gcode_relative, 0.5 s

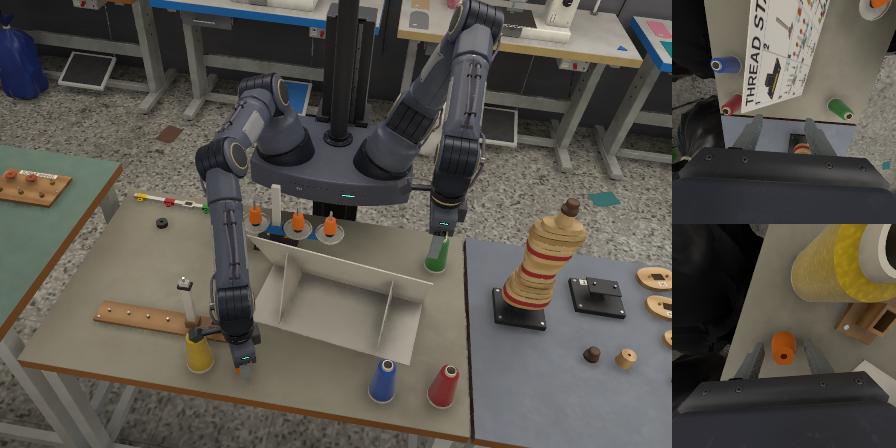R 661 -116 25, 0 0 -100, -87 -49 0, 57. L 471 269 316, 0 0 -100, -100 0 0, 60. Base. Camera 1260 121 1099, -71 -6 -70, -14 99 6

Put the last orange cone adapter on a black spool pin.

T1 G91 G1 X0.3 Y-0.2 Z0.0 A0.0 B0.0 C0.0 S22.9
